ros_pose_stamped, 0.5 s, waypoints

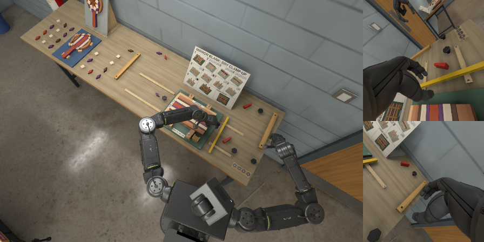R 523 -291 231, -1 0 -100, 100 -1 -1, 41, tips 13 13 105, 20 66 105, 5 66 106, -8 33 56, -18 33 50. L 549 51 126, 6 -14 -99, -19 97 -15, 35, tips 13 -16 105, 20 -63 106, 5 -64 105, -8 -34 56, -18 -33 50. Base. Camera 23 65 1355, 37 14 -92, 34 -94 0
right_pose: {position: {x: 0.5227, y: -0.2907, z: 0.2305}, orientation: {x: -0.709, y: -0.705, z: 0.001, w: 0.002}}
right_gripper: {position: 0.0405}
right_thumb: {thumb_x: 0.0126, thumb_y: 0.0128, thumb_z: 0.1046}
right_index: {index_x: 0.0198, index_y: 0.0657, index_z: 0.1049}
right_middle: {middle_x: 0.0052, middle_y: 0.0662, middle_z: 0.1056}
right_ring: {ring_x: -0.0084, ring_y: 0.0333, ring_z: 0.0558}
right_little: {little_x: -0.0178, little_y: 0.0329, little_z: 0.0498}
left_pose: {position: {x: 0.5494, y: 0.0513, z: 0.1263}, orientation: {x: -0.098, y: 0.992, z: -0.074, w: 0.023}}
left_gripper: {position: 0.0346}
left_thumb: {thumb_x: 0.0126, thumb_y: -0.0162, thumb_z: 0.1046}
left_index: {index_x: 0.0198, index_y: -0.0632, index_z: 0.1056}
left_middle: {middle_x: 0.0053, middle_y: -0.0635, middle_z: 0.1054}
left_ring: {ring_x: -0.0082, ring_y: -0.0335, ring_z: 0.0557}
left_little: {little_x: -0.0179, little_y: -0.0327, little_z: 0.0504}
base: {forward: 0.0000, left: 0.0000, turn_left: 0.000}

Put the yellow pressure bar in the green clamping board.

right_pose: {position: {x: 0.5227, y: -0.2905, z: 0.2306}, orientation: {x: -0.707, y: -0.707, z: 0.000, w: 0.002}}
right_gripper: {position: 0.0401}
right_thumb: {thumb_x: 0.0127, thumb_y: 0.0127, thumb_z: 0.1048}
right_ring: {ring_x: -0.0085, ring_y: 0.0333, ring_z: 0.0557}
right_little: {little_x: -0.0176, little_y: 0.0329, little_z: 0.0498}
left_pose: {position: {x: 0.5542, y: -0.0087, z: 0.0943}, orientation: {x: 0.080, y: 0.993, z: -0.086, w: -0.004}}
left_gripper: {position: 0.0359}
left_thumb: {thumb_x: 0.0127, thumb_y: -0.0147, thumb_z: 0.1048}
left_index: {index_x: 0.0198, index_y: -0.0635, index_z: 0.1053}
left_middle: {middle_x: 0.0053, middle_y: -0.0628, middle_z: 0.1048}
left_ring: {ring_x: -0.0081, ring_y: -0.0335, ring_z: 0.0554}
left_little: {little_x: -0.0178, little_y: -0.0327, little_z: 0.0509}
base: {forward: 0.0000, left: -0.0004, turn_left: 0.000}
